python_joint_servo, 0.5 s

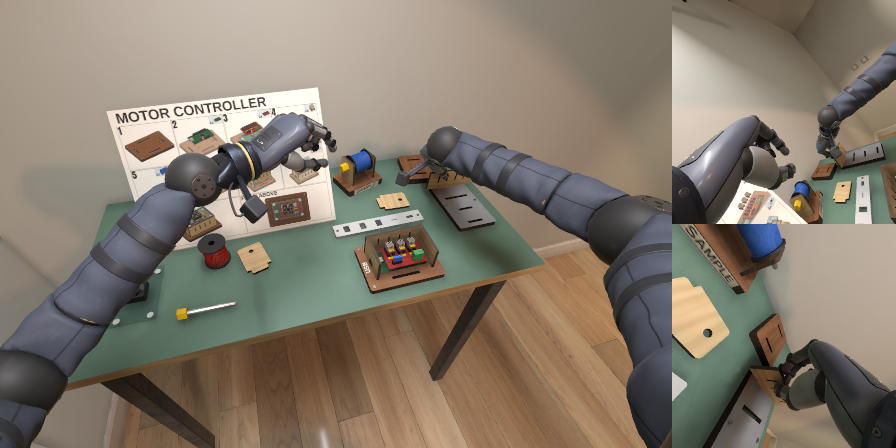R joints 70 45 -77 67 30 -59 24, 715 -440 61, 7 -57 -82, 100 6 4, 1, tips 16 39 124, 23 55 125, 7 55 125, -10 40 63, -21 39 56. L joints 53 17 -49 94 70 -29 -16, 597 -114 242, 35 -68 -64, -29 57 -77, 5, tips 15 -32 124, 15 -62 126, 6 -44 74, -10 -40 66, -21 -39 60. Torso joints 645. Base. Head -14 46. Camera 129 -19 559, 68 -16 -71, -23 -97 0
right.servo_j([1.220, 0.779, -1.341, 1.176, 0.517, -1.026, 0.413])
right.gripper.move(0.001)
right.move_thumb(0.016, 0.039, 0.124)
right.move_index(0.023, 0.055, 0.125)
right.move_middle(0.007, 0.055, 0.125)
right.move_ring(-0.010, 0.040, 0.063)
right.move_little(-0.021, 0.039, 0.056)
left.servo_j([0.932, 0.303, -0.854, 1.635, 1.225, -0.513, -0.276])
left.gripper.move(0.005)
left.move_thumb(0.015, -0.032, 0.124)
left.move_index(0.015, -0.062, 0.126)
left.move_middle(0.006, -0.044, 0.074)
left.move_ring(-0.010, -0.040, 0.066)
left.move_little(-0.021, -0.039, 0.060)
torso.move(0.645)
base.move(0.000, 0.000, 0.000)
head.move(-0.236, 0.796)

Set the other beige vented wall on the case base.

right.servo_j([1.271, 0.936, -1.330, 1.535, 0.548, -1.241, 0.473])
right.move_thumb(0.017, 0.054, 0.118)
right.move_index(0.022, 0.048, 0.122)
right.move_middle(0.006, 0.047, 0.121)
right.move_ring(-0.010, 0.040, 0.058)
right.move_little(-0.020, 0.039, 0.052)
left.servo_j([0.932, 0.303, -0.854, 1.634, 1.226, -0.513, -0.277])
left.move_index(0.015, -0.061, 0.126)
left.move_middle(0.006, -0.043, 0.074)
left.move_ring(-0.010, -0.040, 0.067)
